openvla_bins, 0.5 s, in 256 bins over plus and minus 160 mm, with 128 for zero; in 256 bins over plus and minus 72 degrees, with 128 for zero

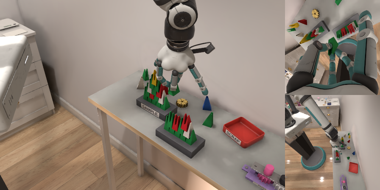R 97 -39 779, 2 64 77, -68 58 -46, 14, tips 0 -15 146, 96 -32 142, 9 12 146, -9 11 146, -94 -31 143. Base. Camera 652, -2 -82 -58

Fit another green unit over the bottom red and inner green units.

148 162 123 128 130 131 0 128 128 128 127 128 128 128 128 128 128 128 128 128 128 128 128 128 128
